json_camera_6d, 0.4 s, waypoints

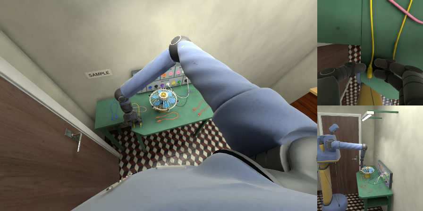R -219 167 939, 3 64 77, 96 -24 16, 19, tips 0 -22 158, 15 19 160, -15 20 160. Base. Head -12 53. Camera 854, 0 -60 -80
{"arm": {"position": [-0.219, 0.167, 0.939], "rotation": [-0.283, -0.734, 0.617, 0.959, -0.235, 0.159], "gripper": 0.019, "thumb": [0.000, -0.022, 0.158], "index": [0.015, 0.019, 0.160], "middle": [-0.015, 0.020, 0.160]}, "base": [0.000, 0.000, 0.000], "head": [-0.218, 0.918]}

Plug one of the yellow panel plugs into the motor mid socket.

{"arm": {"position": [-0.219, 0.165, 0.937], "rotation": [-0.283, -0.735, 0.617, 0.959, -0.232, 0.163], "gripper": 0.022, "thumb": [0.000, -0.023, 0.159], "index": [0.015, 0.021, 0.160], "middle": [-0.015, 0.021, 0.160]}, "base": [0.000, 0.000, 0.000], "head": [-0.217, 0.918]}
